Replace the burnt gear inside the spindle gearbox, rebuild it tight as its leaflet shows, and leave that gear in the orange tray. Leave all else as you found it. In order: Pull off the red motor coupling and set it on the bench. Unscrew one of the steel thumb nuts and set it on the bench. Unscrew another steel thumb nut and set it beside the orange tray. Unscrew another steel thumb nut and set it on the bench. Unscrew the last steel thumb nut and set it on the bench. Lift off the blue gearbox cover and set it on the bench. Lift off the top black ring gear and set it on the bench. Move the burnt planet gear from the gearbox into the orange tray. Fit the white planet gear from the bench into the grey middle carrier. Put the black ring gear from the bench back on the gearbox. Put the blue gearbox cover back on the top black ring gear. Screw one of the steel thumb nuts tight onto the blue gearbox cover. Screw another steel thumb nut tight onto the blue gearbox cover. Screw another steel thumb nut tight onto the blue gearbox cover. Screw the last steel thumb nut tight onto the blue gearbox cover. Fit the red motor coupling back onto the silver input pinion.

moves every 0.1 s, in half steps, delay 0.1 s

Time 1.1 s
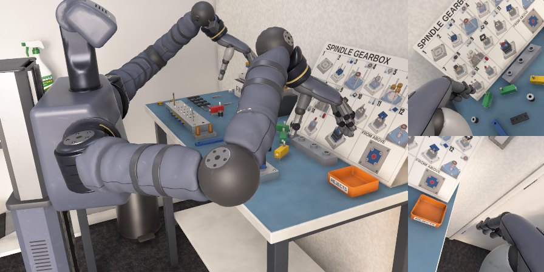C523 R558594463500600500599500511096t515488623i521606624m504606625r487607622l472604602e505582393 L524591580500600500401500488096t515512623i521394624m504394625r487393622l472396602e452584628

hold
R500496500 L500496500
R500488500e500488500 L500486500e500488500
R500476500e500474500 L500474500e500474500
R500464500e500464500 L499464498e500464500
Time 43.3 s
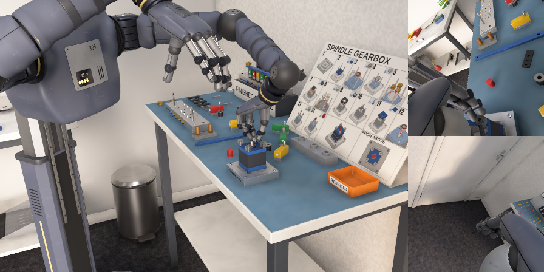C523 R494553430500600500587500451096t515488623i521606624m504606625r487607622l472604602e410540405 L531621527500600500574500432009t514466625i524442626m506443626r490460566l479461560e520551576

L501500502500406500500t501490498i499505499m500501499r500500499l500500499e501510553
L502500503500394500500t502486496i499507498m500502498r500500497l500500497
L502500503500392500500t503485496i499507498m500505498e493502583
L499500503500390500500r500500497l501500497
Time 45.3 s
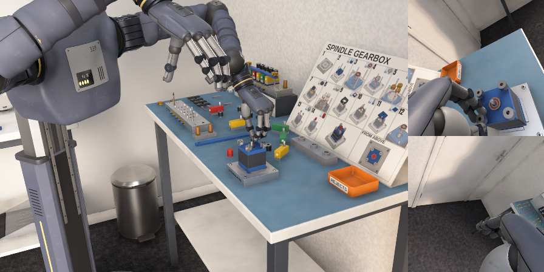C523 R494553431500600500587500451096t515488623i521606624m504606625r487607622l472604602e410540405 L531622528499600501428499570006t513464624i524442626m507445624r489458556l478458551e508549622

L498500497500398500500t507488497i498509497r500499500
L500500496502392499500
L499500494502390499500e536512391
L499500494502390499500
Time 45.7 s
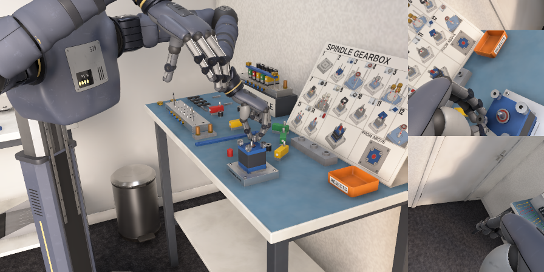C523 R494553431500600500587500451096t515488623i521606624m504606625r487607622l472604602e410540405 L530622528499600500400499501006t514465625i525443626m507445624r490457556l478458551e516553607

L500500496503392498500e520508403
L500500496504410500500e513490419
Re500498500 L501498497502440499500e505480446
L501500497502468499500
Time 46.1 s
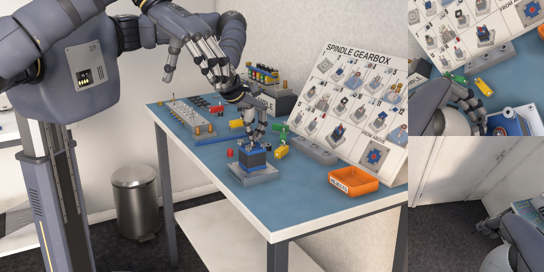C523 R494553430500600500587500451096t515488623i521606624m504606625r487607622l472604602e410540405 L530621528499600500428500431006t515465625i525442626m507445624r490457556l478458551e520553587

L502500499500488500500
hold
hold
Re500500500 L501498497502502499500t504491498i498507498m500501500e500486493
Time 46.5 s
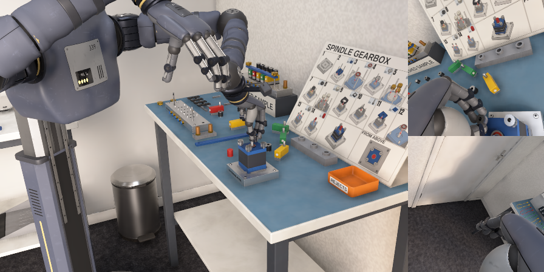C523 R494553431500600500587500451096t515488623i521606624m504606625r487607622l472604602e410540405 L530621528500600500439500421006t515465625i525442626m507445624r490457556l478458551e520552584

L501496497502506499500t501497499i499502499e499476491
L501496497500518500500t500501500i500499500m500499500e498470501
L502494499500536500500t500502500i500498500m500498500
L502494499500568500500t500504500i500497500m500497500
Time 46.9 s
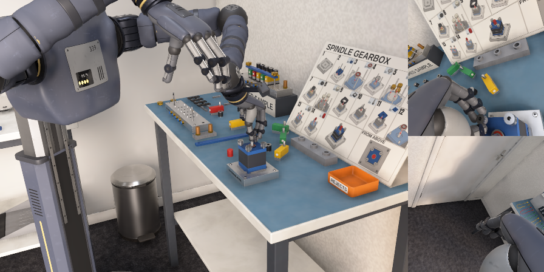C523 R494553430500600500587500451096t515488623i521606624m504606625r487607622l472604602e410540405 L530621528500600500434500425008t514465625i525440626m507444625r490457556l478458551e520548583

L500496500498594501500t500504500i500496500m500496500
L498498501498606501500m500496500r500500503l500500503
L498498501498608501500t501501500i499499500m500495500r500502506l501502505
L499500503500608500500i499501499r500501504l501503504e467494603
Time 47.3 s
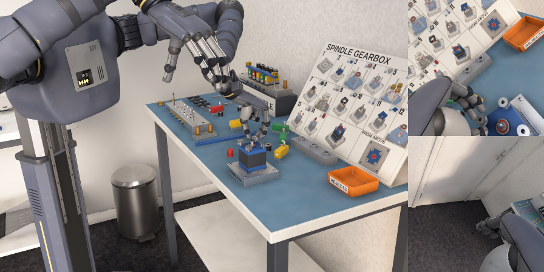C523 R494553430500600500587500451096t515488623i521606624m504606625r487607622l472604602e410540405 L530620527499600500402499480017t514470625i525436626m507439625r490457557l478458552e518545598

L501500502499606498500m500499500r500502505l501502504
L500500500497600499500m500501500r500501504l500501504e462496585
L498500501498592501500r500502503l500500503
L501500502498578501500r500500502
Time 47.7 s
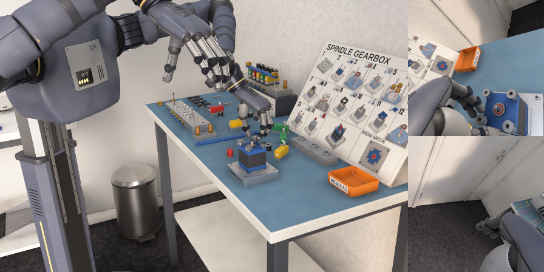C523 R494553430500600500587500451096t515488623i521606624m504606625r487607622l472604602e410540405 L530620528500600501417499556018t515470625i524437625m507437625r490459563l478461558e511544618

L503500501498564501500
L502498499498556501500r500500501
L502498499498552501500
L501500502500552500500
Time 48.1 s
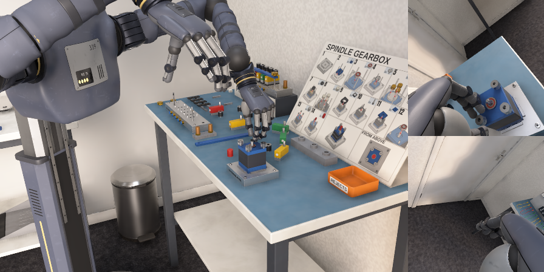C523 R494553430500600500587500451096t515488623i521606624m504606625r487607622l472604602e410540405 L530620528500600501457499590017t515470625i524437625m507437625r490460565l478461559e507542623

L501500502500554500500e503516498
L500500500500556500500
L500500500500556500500
L502500499500564500500
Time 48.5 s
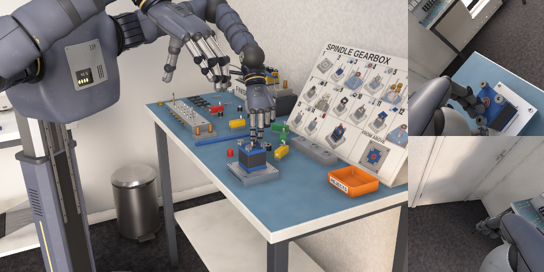C523 R494553430500600500587500451096t515488623i521606624m504606625r487607622l472604602e410540405 L530620528500600501496499600017t515470625i524437625m507437625r490460566l478461559e508544622

L500500500498578501500
L499500498498588501500e529518443
L500500500500598500500
L502500499500606500500
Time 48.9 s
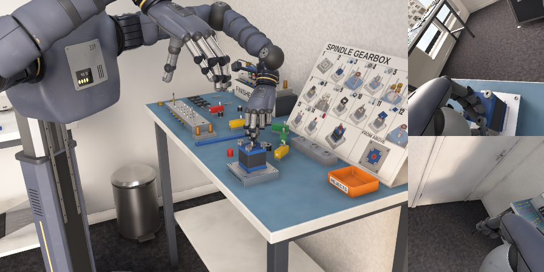C523 R494553431500600500587500451096t515488623i521606624m504606625r487607622l472604602e410540405 L530620528500600500551500586017t515470625i524437625m507437625r490460566l478461559e513549614

L501502497500608500500e532508400
L499500498500608500500
L500500500502610499500e516496405
L500504500502610499500
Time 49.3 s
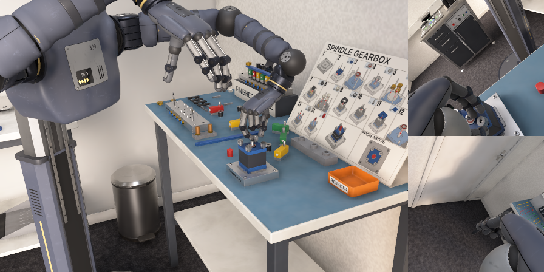C523 R494553430500600500587500451096t515488623i521606624m504606625r487607622l472604602e410540405 L531620528500600499597501522017t515470625i524437625m507437625r490460566l478461559e519551595

L500502500502608499500
L500504500503602498500e501490434
L503504501502576496500
L503502501501546497500
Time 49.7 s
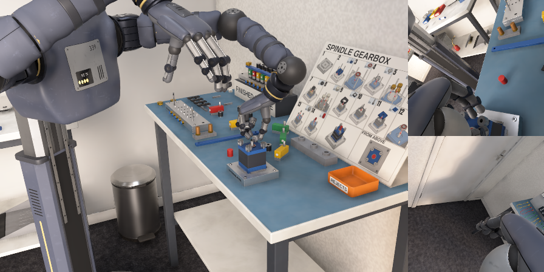C523 R494553430500600500587500451096t515488623i521606624m504606625r487607622l472604602e410540405 L530621527499600500583501445017t515470625i524437625m507437625r490460566l478461559e520551578

L501502502502522499500
L501502502502506499500
hold
hold
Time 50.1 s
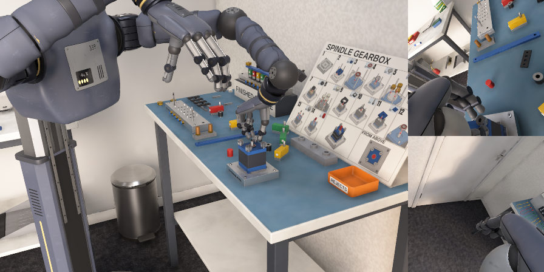C523 R494553430500600500587500451096t515488623i521606624m504606625r487607622l472604602e410540405 L530621527499600500570501428017t515470625i524437625m507437625r490460566l478461559e520550575

L500498500499498498500t500494499i500504500m500505500
L500498500499494498500
L501500502500486500500t500495500i500505500m500505500
L499500503501472502500t500501500i500505500m500505500
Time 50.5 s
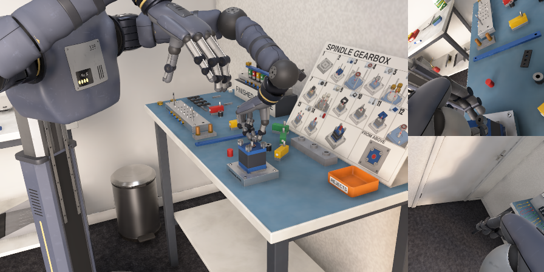C523 R494553430500600500587500451096t515488623i521606624m504606625r487607622l472604602e410540405 L531621527500600500571500430011t515467624i524440625m507441625r490460566l478461559e520550576

L499500503500438500500t501498499i500501499m500501499e500502528
L501502502500406500500t501492498i499501499m499502499r500500499l501500499
L501500502500394500500t502487496i499502499m499503498r500500497l501500497
L499500503500392500500t502488496i499504499e493502583
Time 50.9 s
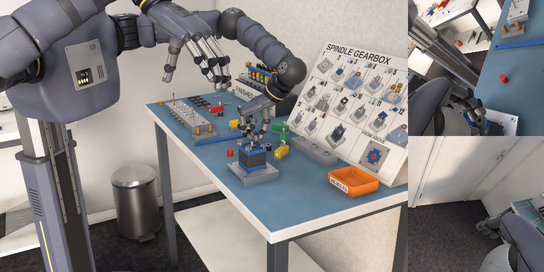C523 R494553430500600500587500451096t515488623i521606624m504606625r487607622l472604602e410540405 L531621527500600500595500468009t515467624i524442625m506443625r490460566l478461559e520551582

Re503504501 L498500504500390500500i499505499m500505498r500500497l501500497
L497498502500390500500r500500497e479494598
L497498502499390498500t503490497l501499498
L498500501499390498500i499504498r500500497l500500498e465486595
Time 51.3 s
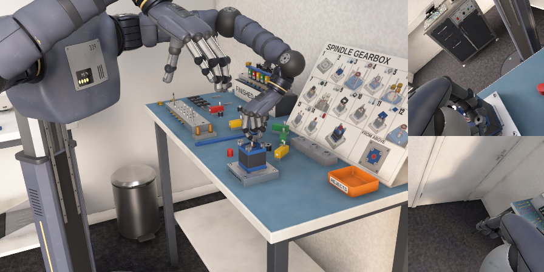C523 R494553430500600500587500451096t515488623i521606624m504606625r487607622l472604602e410540405 L531621528500600501588500548007t514465624i524443625m506443625r490460562l479461555e517552601

L498500501497394499500l500500498
L498498501499400498500r500499497l500500498e467472566
L498498501500416500500e477462539
L497500499497434499500
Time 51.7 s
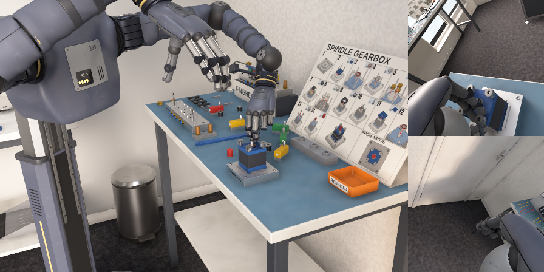C523 R494553430500600500587500451096t515488623i521606624m504606625r487607622l472604602e410540405 L531621528500600501527499596007t515464624i524442625m506443625r490460558l479460553e510547618

L497500499499444498500i499505498r500499499l500499499
L496498500500448500500e492484510
L496500500500448500500e492504514
L497500499500446500500t502490497i499505499r499499499l500499499
